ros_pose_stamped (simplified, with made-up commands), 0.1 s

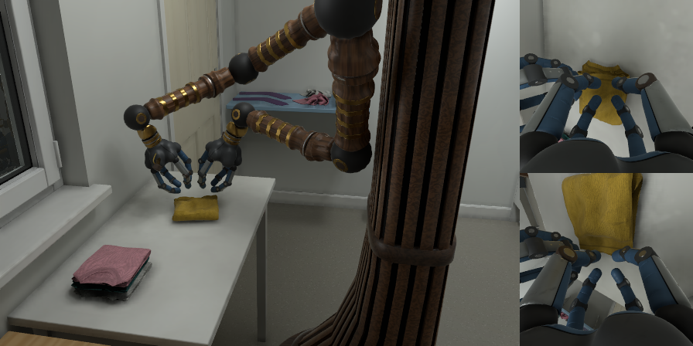R 616 -203 884, -38 -24 -89, 82 -54 -21, 35, tips 0 -27 179, 28 0 179, 0 27 179, -27 0 179. L 525 -226 883, 46 0 -89, -40 -89 -21, 35, tips 0 27 179, 27 0 179, 0 -27 179, -28 0 179. Base. Camera 85 1178 1521, 17 -91 -38, -98 -18 -1
right_pose: {position: {x: 0.6157, y: -0.2030, z: 0.8838}, orientation: {x: 0.845, y: 0.482, z: -0.233, w: 0.010}}
right_gripper: {position: 0.0352}
right_thumb: {thumb_x: 0.0000, thumb_y: -0.0275, thumb_z: 0.1791}
right_index: {index_x: 0.0275, index_y: 0.0004, index_z: 0.1788}
right_middle: {middle_x: 0.0002, middle_y: 0.0273, middle_z: 0.1790}
right_ring: {ring_x: -0.0270, ring_y: 0.0002, ring_z: 0.1785}
left_pose: {position: {x: 0.5249, y: -0.2260, z: 0.8828}, orientation: {x: -0.945, y: 0.227, z: -0.228, w: 0.055}}
left_gripper: {position: 0.0348}
left_thumb: {thumb_x: 0.0000, thumb_y: 0.0274, thumb_z: 0.1791}
left_index: {index_x: 0.0272, index_y: 0.0002, index_z: 0.1787}
left_middle: {middle_x: 0.0004, middle_y: -0.0270, middle_z: 0.1785}
left_ring: {ring_x: -0.0276, ring_y: 0.0002, ring_z: 0.1793}
base: {forward: 0.0000, left: 0.0000, turn_left: 0.000}

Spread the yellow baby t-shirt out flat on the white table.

right_pose: {position: {x: 0.6155, y: -0.2008, z: 0.8842}, orientation: {x: 0.846, y: 0.482, z: -0.229, w: 0.011}}
right_gripper: {position: 0.0369}
right_thumb: {thumb_x: 0.0000, thumb_y: -0.0290, thumb_z: 0.1791}
right_index: {index_x: 0.0290, index_y: 0.0004, index_z: 0.1787}
right_middle: {middle_x: 0.0002, middle_y: 0.0289, middle_z: 0.1789}
right_ring: {ring_x: -0.0285, ring_y: 0.0002, ring_z: 0.1785}
left_pose: {position: {x: 0.5236, y: -0.2246, z: 0.8830}, orientation: {x: -0.945, y: 0.227, z: -0.229, w: 0.055}}
left_gripper: {position: 0.0364}
left_thumb: {thumb_x: 0.0000, thumb_y: 0.0289, thumb_z: 0.1786}
left_index: {index_x: 0.0287, index_y: 0.0002, index_z: 0.1787}
left_middle: {middle_x: 0.0004, middle_y: -0.0285, middle_z: 0.1785}
left_ring: {ring_x: -0.0290, ring_y: 0.0002, ring_z: 0.1788}
base: {forward: 0.0001, left: 0.0000, turn_left: 0.000}
